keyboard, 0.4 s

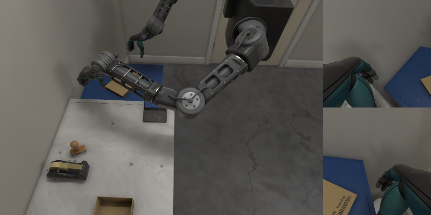R -144 825 1054, -10 99 -11, -79 -1 62, 72, tips 15 3 124, 21 90 125, 4 90 125, -13 91 122. L -304 755 735, 0 99 11, 92 5 -40, 72, tips 15 -3 124, 21 -91 125, 4 -90 126, -13 -91 122. Base. Camera 1764, 0 78 62, 100 0 0

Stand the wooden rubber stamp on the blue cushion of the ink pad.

R> x1 L> a10 r7 s93 k1 q6 j3
